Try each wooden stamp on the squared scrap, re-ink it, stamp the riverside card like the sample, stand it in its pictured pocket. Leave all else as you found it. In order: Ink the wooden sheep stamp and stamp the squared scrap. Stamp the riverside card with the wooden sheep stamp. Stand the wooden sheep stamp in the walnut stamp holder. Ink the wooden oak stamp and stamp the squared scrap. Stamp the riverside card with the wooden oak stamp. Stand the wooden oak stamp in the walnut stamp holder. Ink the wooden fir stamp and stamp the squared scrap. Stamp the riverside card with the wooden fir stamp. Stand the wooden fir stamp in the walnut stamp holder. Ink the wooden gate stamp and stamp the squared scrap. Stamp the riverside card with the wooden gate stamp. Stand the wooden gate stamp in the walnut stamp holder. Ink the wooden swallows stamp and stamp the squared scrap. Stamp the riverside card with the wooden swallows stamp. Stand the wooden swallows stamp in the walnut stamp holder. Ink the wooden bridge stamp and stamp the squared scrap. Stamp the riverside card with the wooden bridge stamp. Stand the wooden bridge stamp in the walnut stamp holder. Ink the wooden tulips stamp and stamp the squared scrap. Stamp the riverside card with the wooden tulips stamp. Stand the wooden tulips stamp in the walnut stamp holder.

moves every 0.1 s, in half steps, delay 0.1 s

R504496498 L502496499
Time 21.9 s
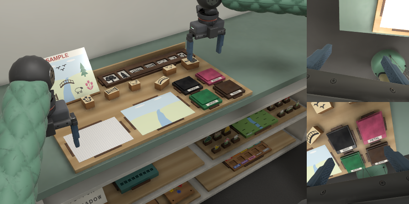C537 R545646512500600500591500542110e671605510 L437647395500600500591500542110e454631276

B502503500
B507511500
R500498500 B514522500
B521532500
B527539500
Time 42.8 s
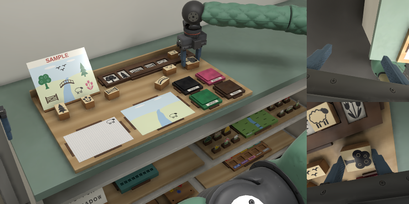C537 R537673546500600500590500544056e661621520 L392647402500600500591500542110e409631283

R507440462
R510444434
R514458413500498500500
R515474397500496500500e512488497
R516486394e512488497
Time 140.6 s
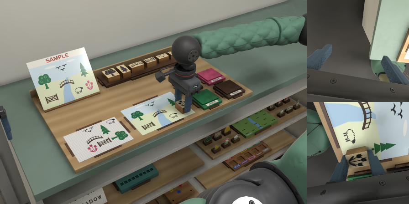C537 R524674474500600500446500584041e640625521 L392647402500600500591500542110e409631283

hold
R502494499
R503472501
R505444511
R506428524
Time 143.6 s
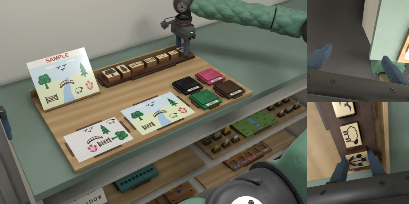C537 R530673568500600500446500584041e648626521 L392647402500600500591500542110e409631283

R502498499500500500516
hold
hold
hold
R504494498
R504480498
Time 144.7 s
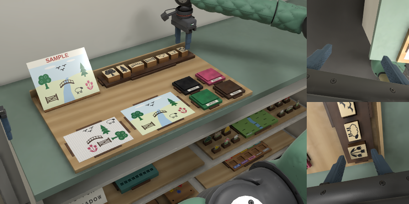C537 R531659568500600500446500584057e648618520 L392647402500600500591500542110e409631283

R525432463
R532448453
R541478440
R545492434e549504496
R537504442
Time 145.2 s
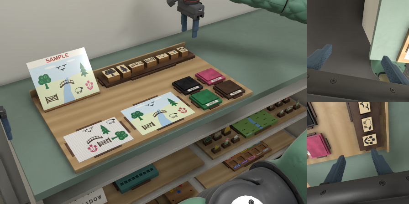C537 R538646556500600501446499584057e659614519 L392647402500600500591500542110e409631283

R527510457
R513508479
hold
hold
hold
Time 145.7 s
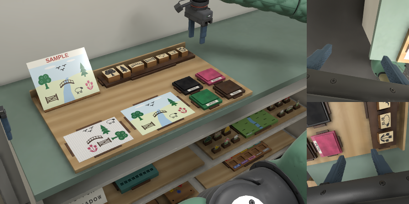C537 R542648549500600500446500584057e663615519 L392647402500600500591500542110e409631283

hold
hold
hold
hold
hold
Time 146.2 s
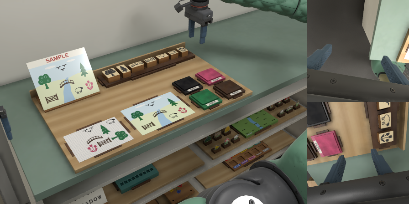C537 R542648549500600500446500584057e663615519 L392647402500600500591500542110e409631283

hold
hold
hold
hold
hold
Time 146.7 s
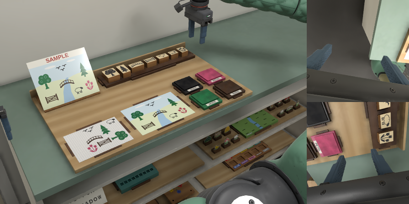C537 R542648549500600500446500584057e663615519 L392647402500600500591500542110e409631283

done
